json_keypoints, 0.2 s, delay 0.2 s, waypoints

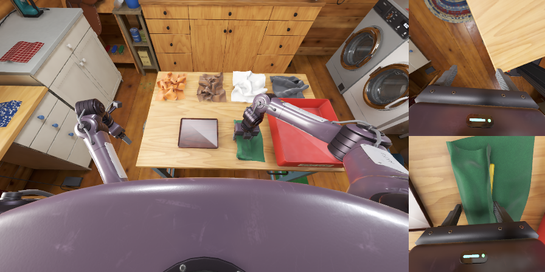R 468 -205 16, 0 0 -100, -3 -100 0, 74. L 429 394 114, -1 0 -100, -54 -84 1, 92. Base. Head 0 63. Camera 119 0 735, 45 0 -89, 0 -100 0
{"right": {"points": [468.6, -205.0, 135.9, 469.8, -157.9, 15.9, 466.5, -252.1, 15.9]}, "left": {"points": [429.6, 394.2, 234.1, 398.9, 346.7, 114.3, 459.0, 441.2, 113.8]}, "base": [0.0, 0.0, 0.000], "head": [-0.001, 1.100]}

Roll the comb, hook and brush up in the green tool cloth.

{"right": {"points": [468.6, -199.3, 136.3, 469.7, -155.2, 16.1, 466.6, -244.9, 16.6]}, "left": {"points": [429.6, 394.1, 234.2, 399.3, 346.1, 114.5, 458.5, 441.2, 113.9]}, "base": [0.0, -0.1, 0.000], "head": [0.013, 1.096]}
